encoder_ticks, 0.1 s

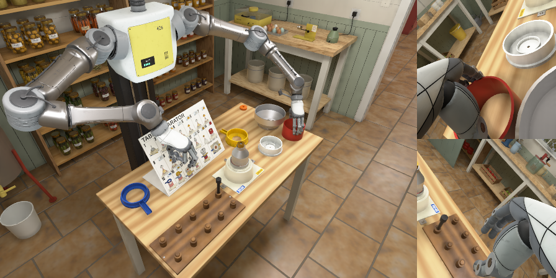R joints 48 75 -72 133 34 -52 61, 546 -232 281, 0 0 -100, 90 43 1, 48, tips 13 19 134, 25 83 135, 7 83 135, -11 43 71. L joints 42 64 -72 57 138 -37 -78, 602 540 53, 1 0 -100, -71 70 0, 104, tips 8 16 129, 25 -118 132, 6 -118 132, -11 -114 131. Torso joints 873. Base. Camera 1123 -688 971, -54 56 -63, 72 69 -1
2593,2898,1234,3562,2436,1455,2743,48,13,19,134,25,83,135,7,83,135,-11,43,71,2531,2777,1225,2697,3620,1626,1159,104,8,16,129,25,-118,132,6,-118,132,-11,-114,131,873,0,0,2048

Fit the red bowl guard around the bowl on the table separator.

2594,2898,1234,3562,2437,1455,2743,48,13,18,134,25,83,135,7,84,135,-10,44,70,2532,2776,1223,2696,3619,1627,1161,100,8,0,133,25,-109,134,6,-112,134,-11,-112,132,873,0,0,2048
